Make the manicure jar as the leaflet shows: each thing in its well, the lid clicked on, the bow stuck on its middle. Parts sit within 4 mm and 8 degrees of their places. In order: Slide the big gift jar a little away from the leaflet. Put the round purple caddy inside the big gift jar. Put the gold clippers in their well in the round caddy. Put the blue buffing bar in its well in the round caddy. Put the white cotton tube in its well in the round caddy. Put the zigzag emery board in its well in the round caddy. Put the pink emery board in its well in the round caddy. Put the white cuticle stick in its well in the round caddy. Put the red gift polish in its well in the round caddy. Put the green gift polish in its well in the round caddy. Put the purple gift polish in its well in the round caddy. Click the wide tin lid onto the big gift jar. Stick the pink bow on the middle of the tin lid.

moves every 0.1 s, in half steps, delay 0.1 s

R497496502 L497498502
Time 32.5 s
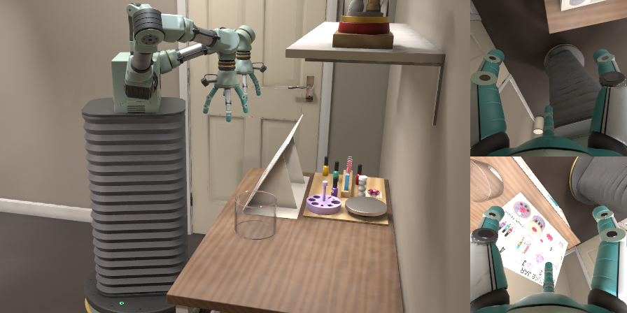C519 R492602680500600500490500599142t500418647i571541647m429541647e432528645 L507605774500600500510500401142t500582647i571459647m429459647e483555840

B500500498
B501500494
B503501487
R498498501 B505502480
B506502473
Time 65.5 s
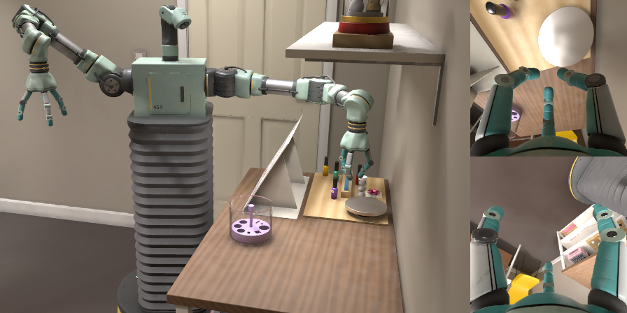C519 R341602658500600500600500501142t500418647i571541647m429541647e312528720 L599646648500600500599500511033t500525646i521487646m479488646e579588716

L523496573500416500500
L520498575501416502500
L516498576501416502500
L514496580501416502500e507476568
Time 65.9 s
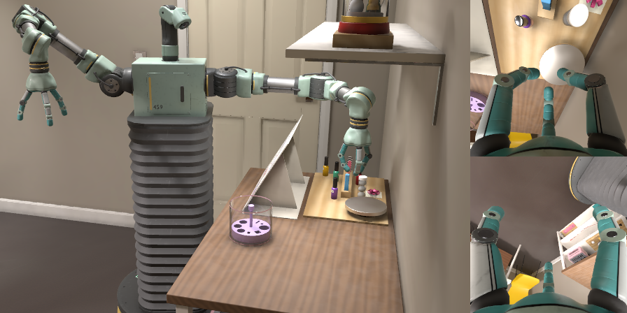C519 R341602658500600500600500501142t500418647i571541647m429541647e312528720 L603646660500600500583501556033t500525646i521487646m479488646e581587727

L512496581500416500500
L512496584500416500500
L510498588500416500500
L511498593500416500500
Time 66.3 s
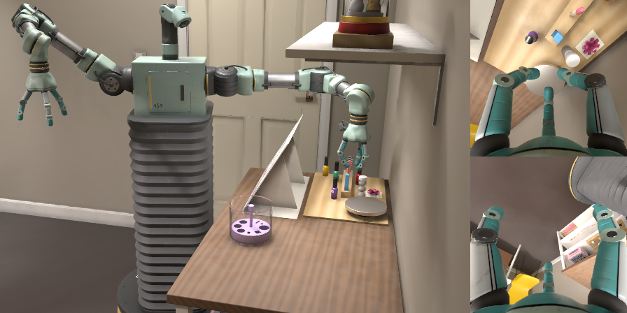C519 R341602658500600500600500501142t500418647i571541647m429541647e312528720 L605646674500600500546501589033t500525646i521487646m479488646e581582740

L512496597501416502500
L512496601501416502500
L513496609501416502500
L515500615500420500500e479486591
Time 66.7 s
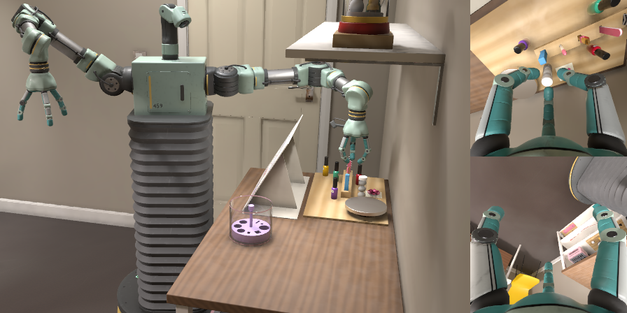C519 R341602658500600500600500501142t500418647i571541647m429541647e312528720 L607646691500600500499500600033t500525646i521487646m479488646e579578755

L514516613500440500500e479498584
L514536603500466500500
L508550572500486500500
L505552542
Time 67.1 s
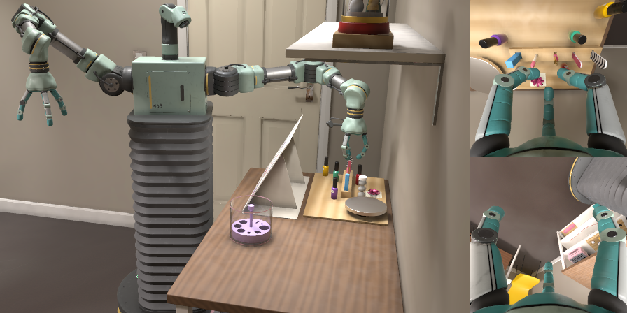C519 R341602658500600500600500501142t500418647i571541647m429541647e312528720 L610651708500600500472500596033t500525646i521487646m479488646e576578768

L501536517
hold
hold
hold
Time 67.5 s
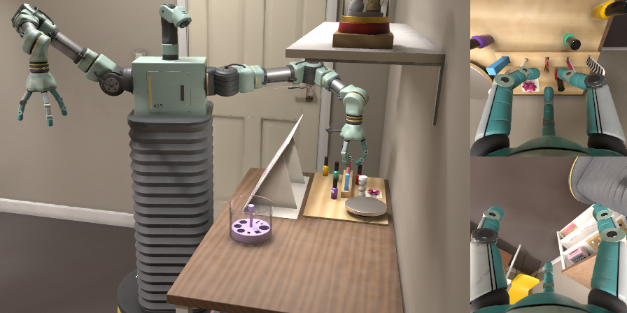C519 R341602657500600500600500501142t500418647i571541647m429541647e312528720 L610656710500600500471500596033t500525646i521487646m479488646e576579769

hold
hold
hold
L497496500
hold
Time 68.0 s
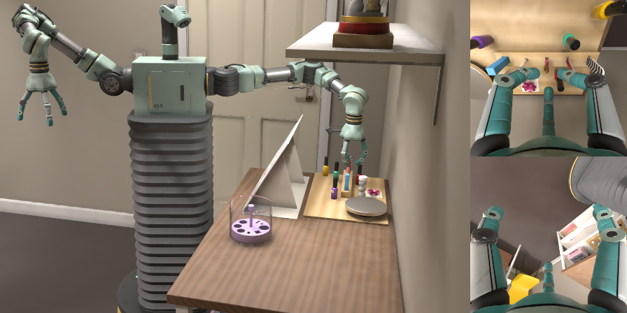C519 R341602658500600500600500501142t500418647i571541647m429541647e312528720 L610656710500600500472500596033t500525646i521487646m479488646e576579769

L496496501
hold
hold
hold
Lt500496500i497502500m491495500
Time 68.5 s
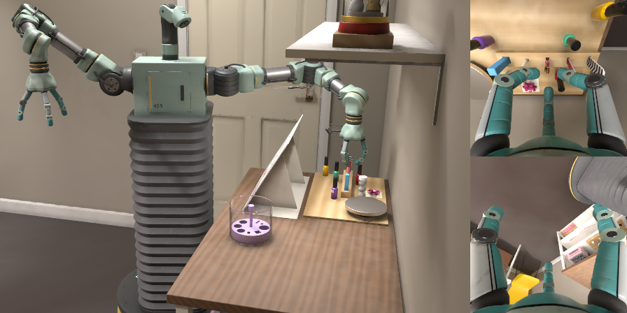C519 R341602658500600500600500501142t500418647i571541647m429541647e312528720 L610656710500600500472500596033t500525646i521487646m479488646e576579769

Lm487493502
Lm486492503
Lm486491502
Lm485491501
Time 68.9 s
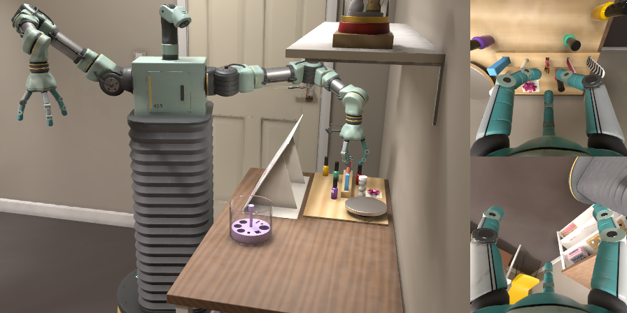C519 R341602658500600500600500501142t500418647i571541647m429541647e312528720 L610656710500600500472500596039t500521646i519489646m466480649e576579769

Lm485491500
Lm485492499
Lm485491498
Lm485491497
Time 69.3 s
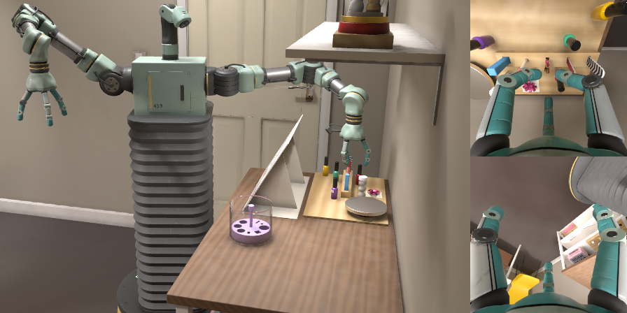C519 R341602658500600500600500501142t500418647i571541647m429541647e312528720 L610656710500600500472500596052t500521646i518489646m448470649e576579769

Lm485491496
Lm485492495
Lm485492494
Lm488493495
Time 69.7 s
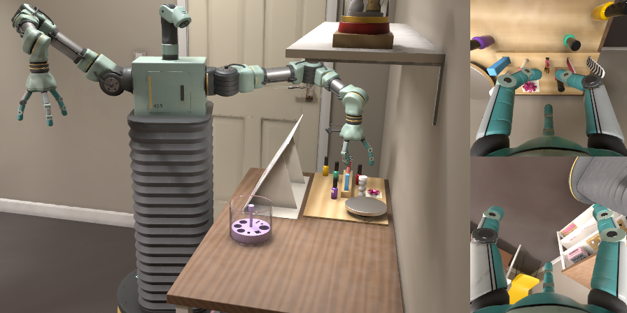C519 R341602658500600500600500501142t500418647i571541647m429541647e312528720 L610656710500600500472500596066t500521646i518489646m430459644e576579769

Lm491495496
L498506501m493496496
L499522498496500501500m494496496
L499534498494500499500m495497497
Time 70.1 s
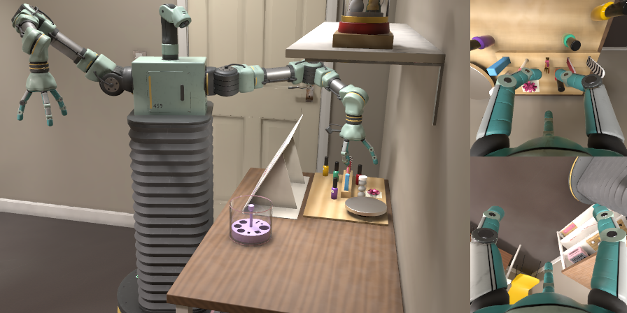C519 R341602658500600500600500501142t500418647i571541647m429541647e312528720 L610656710500600500472500596075t500521646i518489646m418453639e576579769

L499540498m496498498
L498532501m497498498
L498518501m497498498
Lm498499499
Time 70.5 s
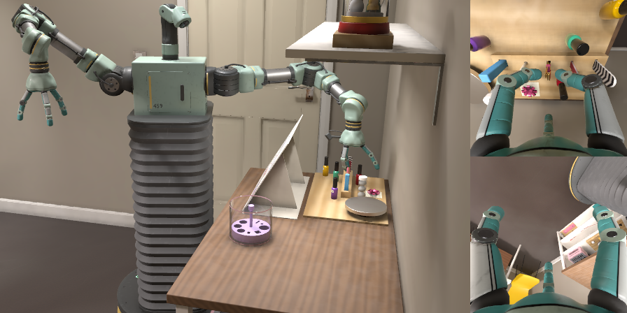C519 R341602658500600500600500501142t500418647i571541647m429541647e312528720 L610663709500600498472502596079t500521646i518489646m413450636e576581768

hold
hold
Lt500491501i494504501
hold
Lt500491500i494504501
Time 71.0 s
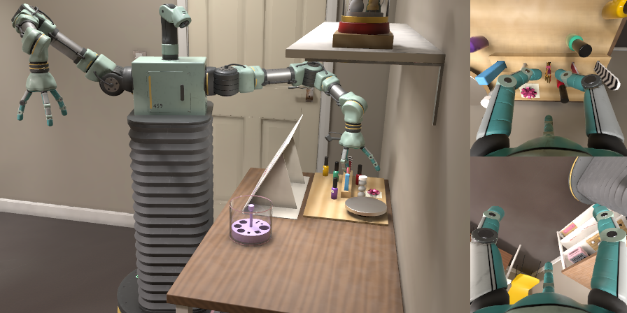C519 R341602658500600500600500501142t500418647i571541647m429541647e312528720 L610663709500600497472502596076t500516647i516491647m411449635e576581768

Li494504499
Lt500497499i494504499
Lt500496499i491505498
Lt500494498
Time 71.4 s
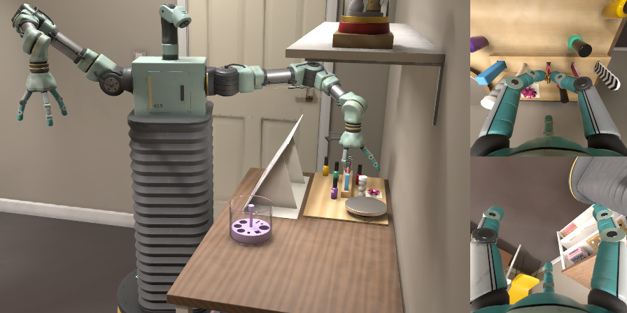C519 R341602658500600500600500501142t500418647i571541647m429541647e312528720 L610663709500600497472502596069t500512647i512493648m411449635e576581768

Lt500492497i490507496
Lt500491496i490509494
Lt500491495i491512493
Lt500491494i492513493
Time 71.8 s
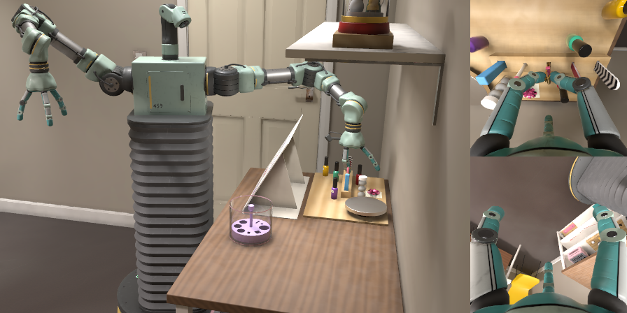C519 R341602658500600500600500501142t500418647i571541647m429541647e312528720 L610663709500600497472502596067t500510647i509492648m411449635e576581768

hold
hold
hold
L498480501
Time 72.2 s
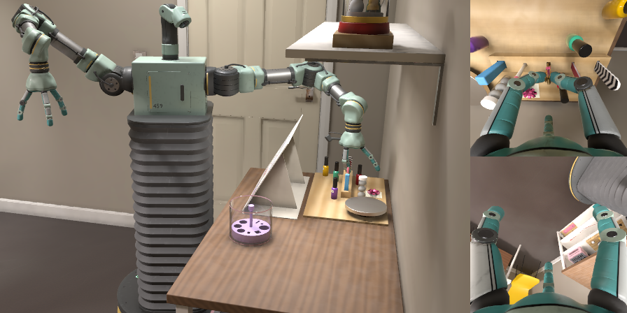C519 R341602658500600500600500501142t500418647i571541647m429541647e312528720 L610664709500600497472502596067t500511646i509493648m411449635e576581768

L500462503
L498442504
L498428504e496486511
L496406505
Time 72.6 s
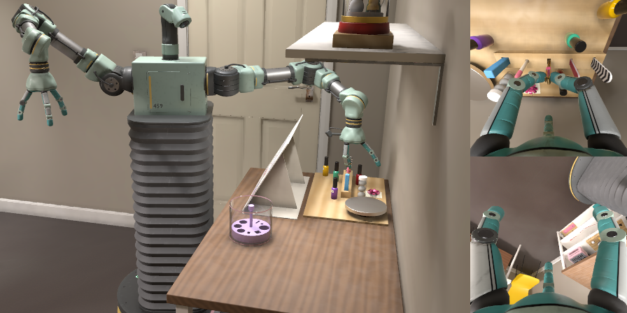C519 R341602658500600500600500501142t500418647i571541647m429541647e312528720 L610656709500600497472503596067t500510646i509493648m411449635e575579770

L497386502
L492378486500502500500
L483384465500504500500
L471418429500512500500
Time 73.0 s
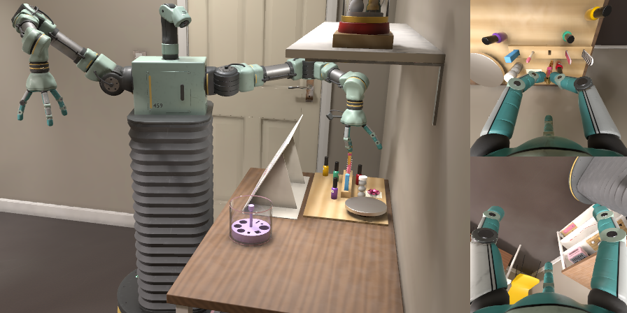C519 R341602658500600500600500501142t500418647i571541647m429541647e312527720 L609637707500600497472503596067t500510646i510492648m411449635e575573770

L462456398500520500500
L456486377500526500500e530520404
L453496370500530500500
L453498370502534499500
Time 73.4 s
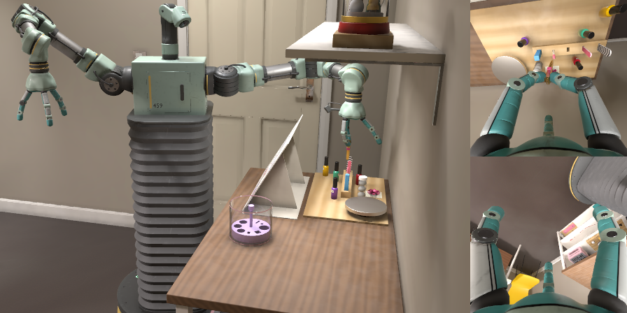C519 R341602657500600500600500501142t500418647i571541647m429541647e312527720 L603632688500600497485503599067t500510646i510492648m411449635e579574756

L451496371502538499500
L448496373502540499500
L445496373500542500500
L439498375499542498500
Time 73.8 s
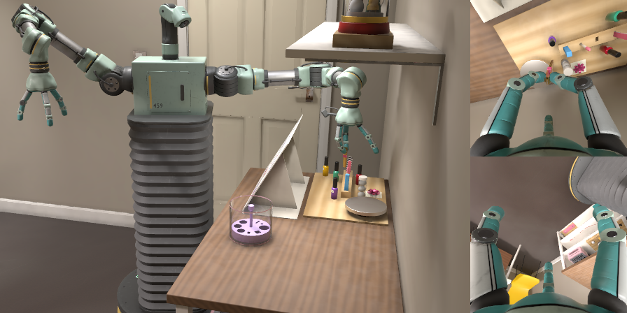C519 R341602658500600500600500501142t500418647i571541647m429541647e312527720 L595632666500600499508501600067t500510646i510492648m411449635e581581736

L435498376499544498500
L429496381499544498500
L421494384500546500500
L413496390502546499500
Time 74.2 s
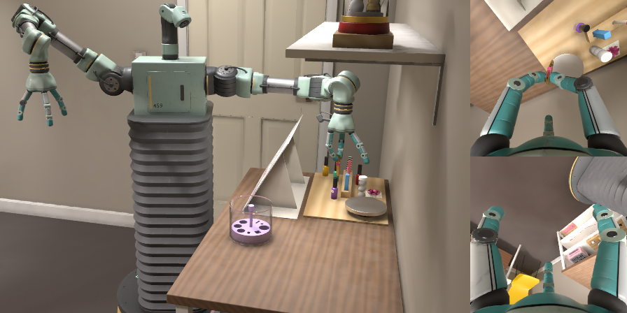C519 R341602657500600500600500501142t500418647i571541647m429541647e312527720 L583632645499600499534502594067t500510646i510492648m411449635e578589715

L407496395502548499500
L402496402500548497500e458492396
L398496407499548498500
L393494413499546498500
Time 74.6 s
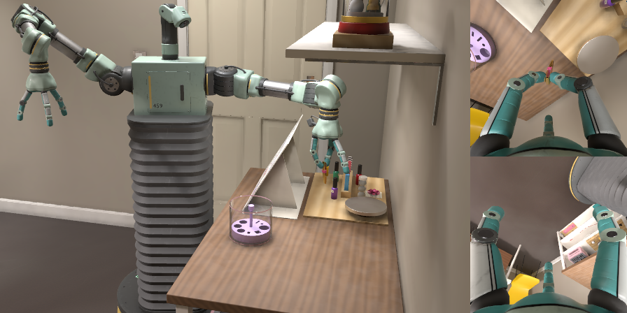C519 R341602657500600500600500501142t500418647i571541647m429541647e312528720 L567632628500600500558500581067t500510646i510492648m411449635e571589697

L388496420500544500500
L383496426500544500500e443486413
L379498431500542500500
L376496434500542500500
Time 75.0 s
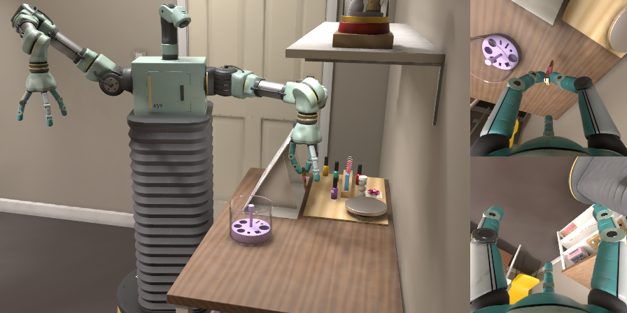C519 R341602657500600500600500501142t500418647i571541647m429541647e312528720 L548632614500600500577500563067t500510646i510492648m411449635e562587682

L376496437500538500500
L374496438500536500500
L377496438498534501500
L381498440498532501500
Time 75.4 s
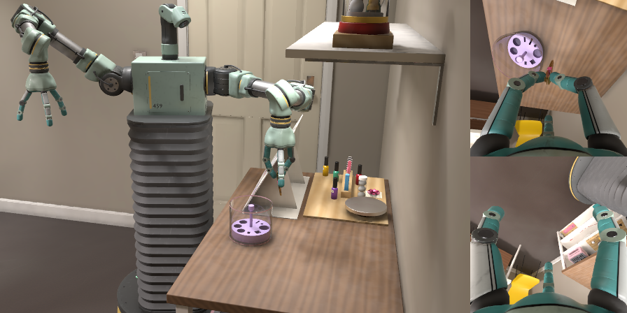C519 R341602657500600500600500501142t500418647i571541647m429541647e312528720 L527632603500600501589500545067t500510646i510492648m411449635e550586669

L391498447500526500500
L417508461500518500500
L445518474
L473518488
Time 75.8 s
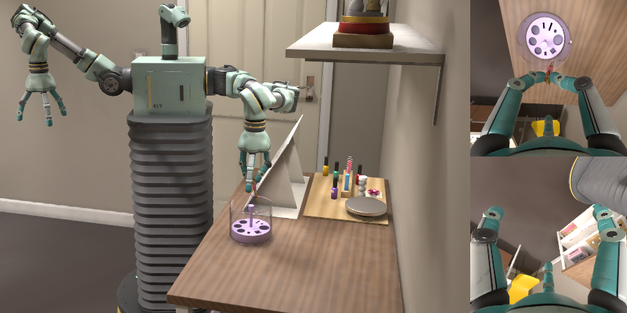C519 R341602657500600500600500501142t500418647i571541647m429541647e311528720 L511633595500600501594500533067t500510646i510492648m411449635e537586660

hold
hold
hold
hold
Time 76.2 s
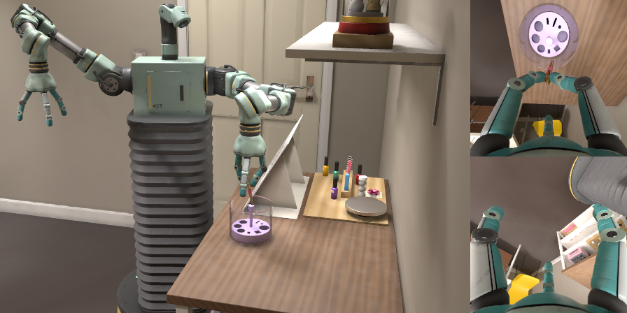C519 R341602658500600500600500501142t500418647i571541647m429541647e311528720 L510635594500600501594500533067t500510646i510492648m411449635e536586659

hold
hold
hold
L502498503
L504498505
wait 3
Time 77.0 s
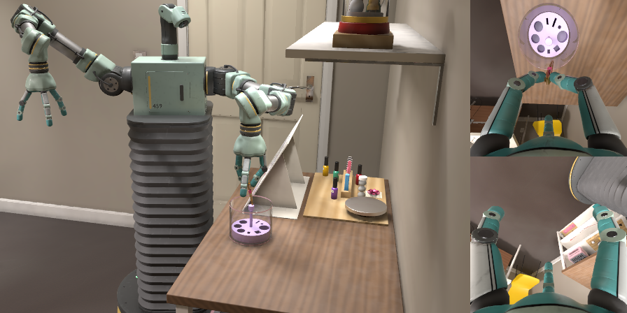C519 R341602658500600500600500501142t500418647i571541647m429541647e311528720 L510635594500600501594500533067t500510646i510492648m411449635e537587659

L498522504497504500500
L497550502497506500500
L498582504497506500500
L500596503497504500500
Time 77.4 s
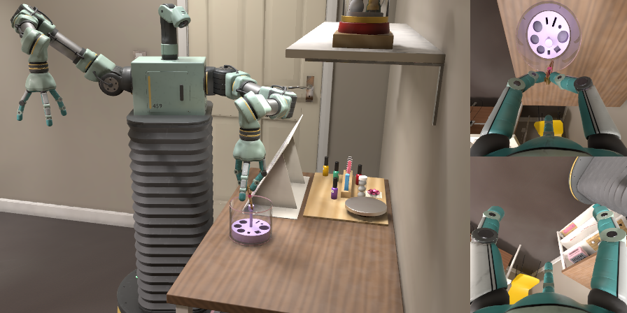C519 R341602658500600500600500501142t500418647i571541647m429541647e311528720 L510642594500600500595500531067t500510646i510492648m411449635e537591660

L500592503
L500574503
L500542503
L500518503
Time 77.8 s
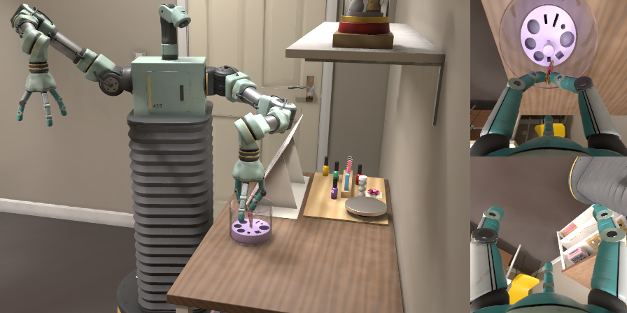C519 R341602657500600500600500501142t500418647i571541647m429541647e311528720 L510656594500600499595500530067t500510646i510492648m411449635e537600661

hold
hold
hold
L502498503502502506500
L504498502503504510500
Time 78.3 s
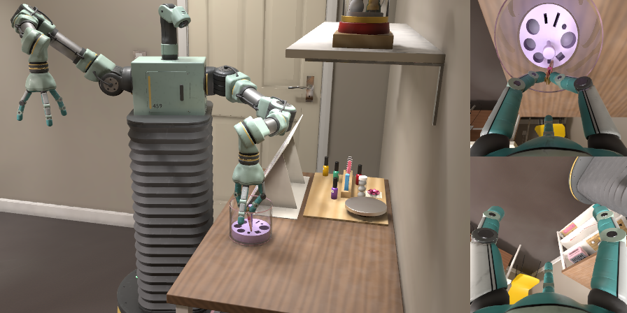C519 R341602658500600500600500501142t500418647i571541647m429541647e311528720 L510656595500600499595501530067t500510646i510492648m411449635e537600661

L506498501504504515500
L504498499505504516500
L503498500505504516500
L503498500505504516500
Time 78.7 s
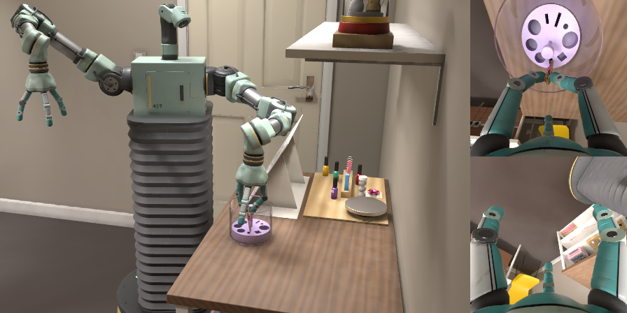C519 R341602658500600500600500501142t500418647i571541647m429541647e311528720 L510657594491600502596508528067t500510646i510492648m411449635e537600661

hold
L502498503500502507500
hold
hold
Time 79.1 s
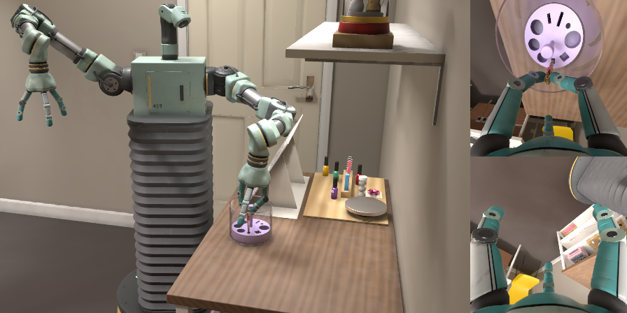C519 R341602657500600500600500501142t500418647i571541647m429541647e311528720 L510657594486599503596513526067t500510646i510492648m411449635e537601661

hold
L500498503497500500500
hold
L501498504496500501500
L501500504
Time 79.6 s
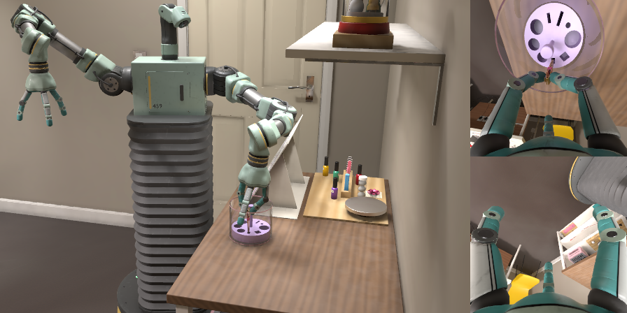C519 R341602658500600500600500501142t500418647i571541647m429541647e311528720 L510657594486599502596513526067t500510646i510492648m411449635e537601661

L502504503
L501506502500500500500
L501504502
hold
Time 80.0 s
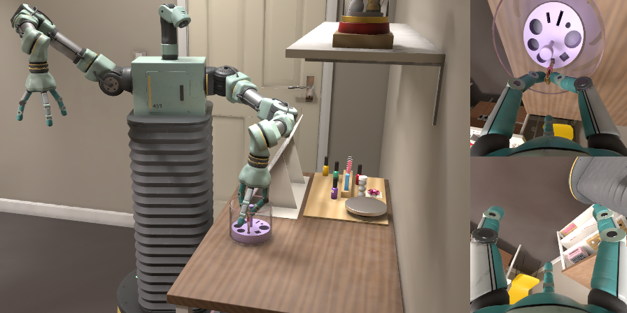C519 R341602658500600500600500501142t500418647i571541647m429541647e311528720 L510658594485599501596514526067t500510646i510492648m411449635e538602662

hold
hold
L501500504
L501504504
L500506503
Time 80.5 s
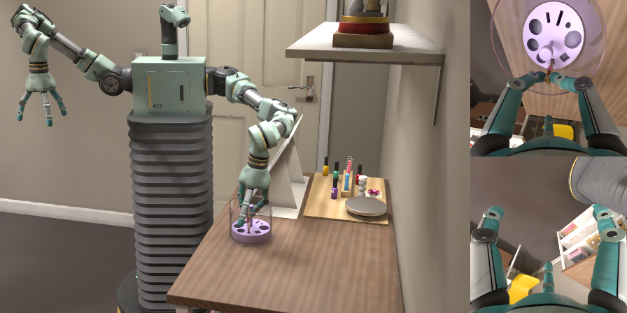C519 R341602658500600500600500501142t500418647i571541647m429541647e311528720 L510658594485599502596514526067t500510646i510492648m411449635e538602662

L500508503
L500508503
L500510503
L500510503
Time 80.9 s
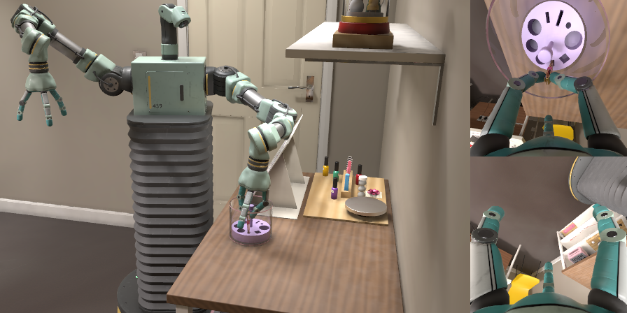C519 R341602658500600500600500501142t500418647i571541647m429541647e311528720 L510660594485599502596514526067t500510646i510492648m411449635e537603662

L500510503
L502508503
L501508502
L501506502
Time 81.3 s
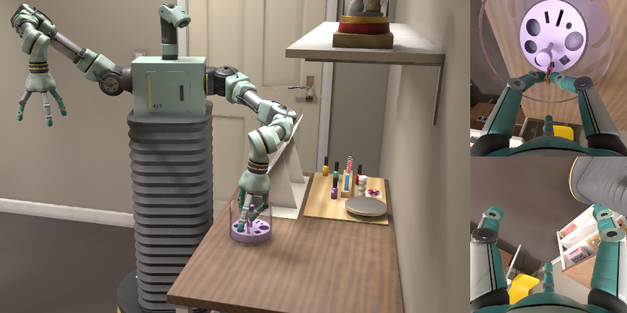C519 R341602658500600500600500501142t500418647i571541647m429541647e311528720 L510662594485599502596514526067t500510646i510492648m411449635e537604662

hold
hold
hold
Lt500505500i506496500
Lt500508500
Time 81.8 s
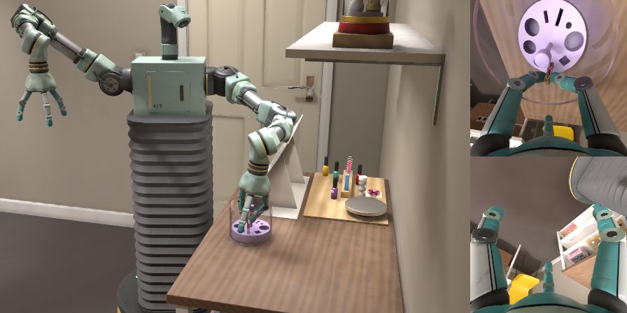C519 R341602658500600500600500501142t500418647i571541647m429541647e311528720 L510663594485599502596514526067t500510646i510492648m411449635e537605662

Lt500510500i506496500
Lt500509500i507496500
Lt500505500i506497500
Lt500498501i503498501
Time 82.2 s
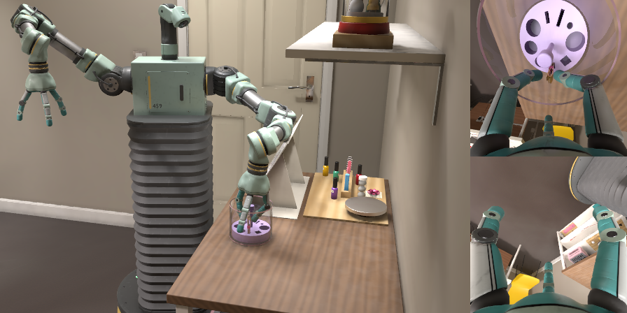C519 R341602658500600500600500501142t500418647i571541647m429541647e311528720 L510663594485599502596514526080t500520645i517488648m411449635e537605662

Lt500491501
hold
Lt500494500i500501500
Li501501499
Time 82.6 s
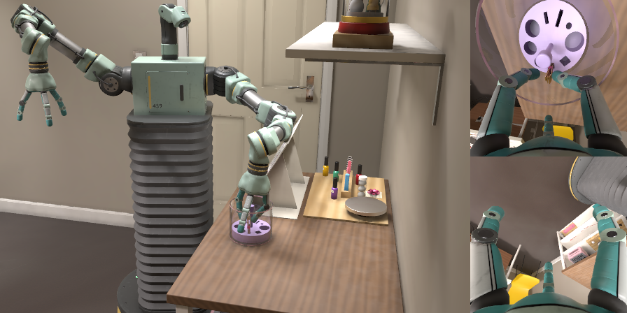C519 R341602657500600500600500501142t500418647i571541647m429541647e311528720 L510663594485599502596514526077t500513646i520486649m411449635e537605662

Li501501498
hold
Li501500499
hold
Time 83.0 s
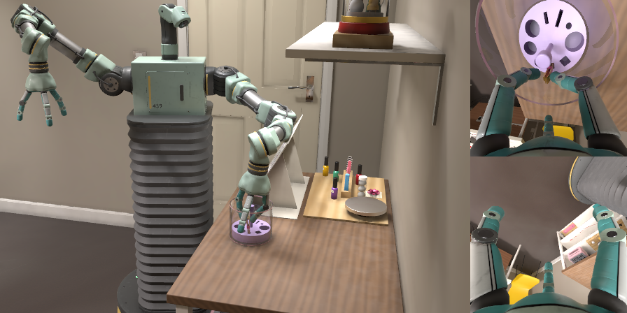C519 R341602658500600500600500501142t500418647i571541647m429541647e311528720 L510663594485599502596514526076t500511646i520487647m411449635e537605662

L501488504
L500468503
L504440505
L512412506
L538408516
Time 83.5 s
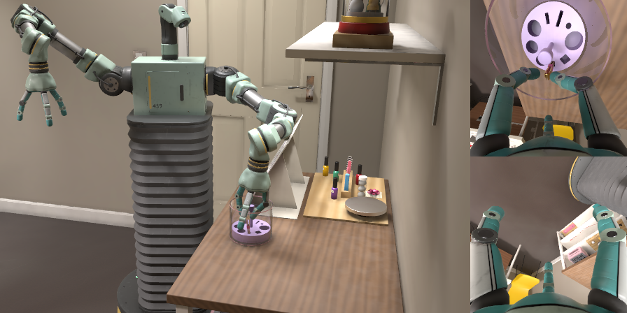C519 R341602657500600500600500501142t500418647i571541647m429541647e311528720 L511657594485599501596514526076t500511646i521487647m411449635e539600662

L572426528
L606456540e558478539
L627480547
L633492549
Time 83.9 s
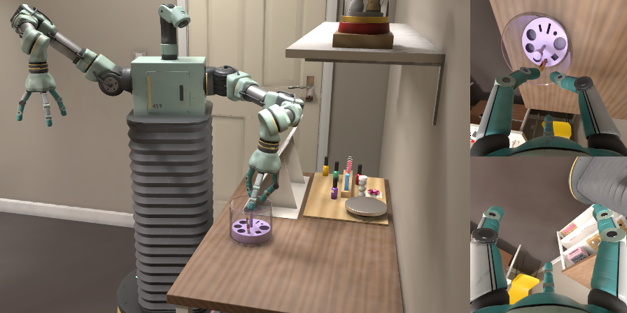C519 R341602658500600500600500501142t500418647i571541647m429541647e311528720 L523646599485599501596514526076t500511646i521487647m411449635e548595668

L633496549
L632498550
L630498554
L628498561502488499500
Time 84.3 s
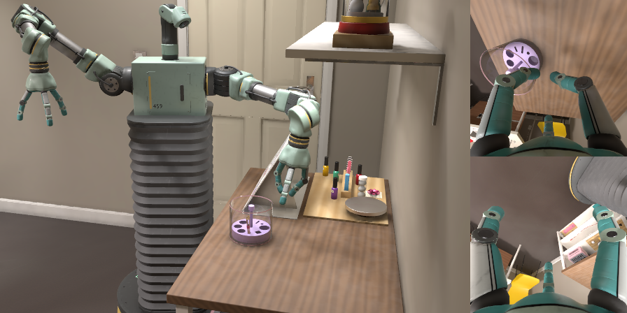C519 R341602658500600500600500501142t500418647i571541647m429541647e312528720 L546646606485599501596514526076t500511646i521487647m411449635e558593677

L624498569505470496500
L618498578506450495500
L611498586507436492500
L602496593508426491500
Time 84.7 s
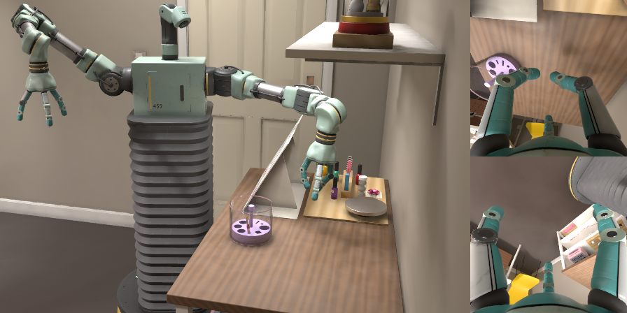C519 R341602658500600500600500501142t500418647i571541647m429541647e312528720 L566646618486599501589512543076t500511646i521487647m411449635e567592689

L592496596508422491500
L580496600508418491500
L570496605507418492500
L563496608507418492500
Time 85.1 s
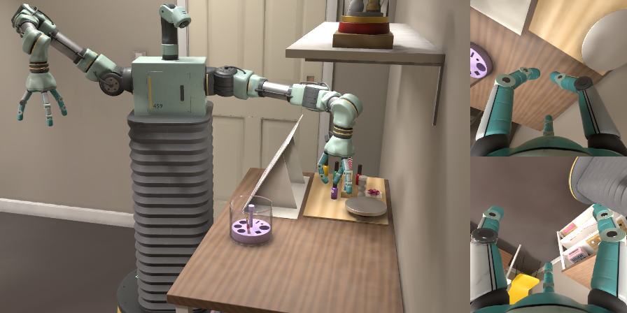C519 R341602658500600500600500501142t500418647i571541647m429541647e312528720 L582646634491600501561505579076t500511646i521487647m411449635e575592705

L557496613505418494500
L553496618504418492500
L549496623504418492500
L548496627502422493500
